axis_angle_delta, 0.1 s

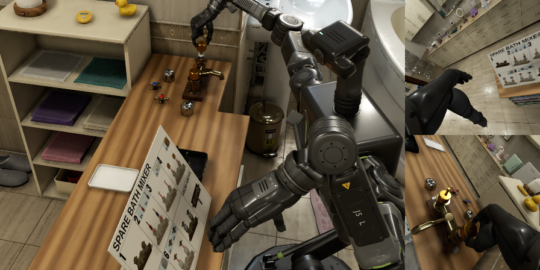R 295 -751 958, 0 0 -100, 97 24 0, 20, tips 15 22 124, 14 69 125, 6 45 62, -10 43 55, -22 42 51. L 406 392 1215, 0 0 -100, -100 0 0, 96, tips 15 12 123, 21 -106 124, 4 -106 125, -13 -107 122, -28 -104 102. Base. Camera 579 870 1838, -14 -76 -64, -99 16 2

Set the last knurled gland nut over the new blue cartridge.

right position: 0.1 0.0 -0.4; gripper: 0.4; thumb: 0.2 2.3 -0.7; index: 0.3 -2.2 -0.7; middle: 0.0 -0.1 0.1; ring: 0.0 0.0 0.0; little: 0.0 0.0 0.0
left position: 0.0 0.0 0.0
base: 0.0 0.0 0.0
